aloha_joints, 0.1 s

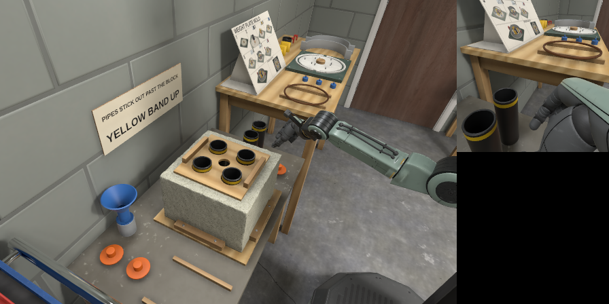R joints 14 3 93 -31 -57 89, 620 -208 173, 54 4 -84, 10 -100 1, 22, tips 20 27 148, 20 84 150, 8 53 89, -13 48 80. Torso joints 677. Base. Camera 416 674 800, 33 -71 -62, -89 -46 6
[0.245, 0.048, 1.630, -0.535, -1.003, 1.555, 0.19, 0.020, 0.027, 0.148, 0.020, 0.084, 0.150, 0.008, 0.053, 0.089, -0.013, 0.048, 0.080, 0.677, 0.000, 0.000, 0.000]

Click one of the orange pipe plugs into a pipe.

[0.336, 0.000, 1.513, -0.502, -0.743, 1.572, 0.00, 0.022, 0.048, 0.143, 0.023, 0.063, 0.145, 0.008, 0.052, 0.085, -0.013, 0.048, 0.076, 0.677, 0.000, 0.000, 0.000]
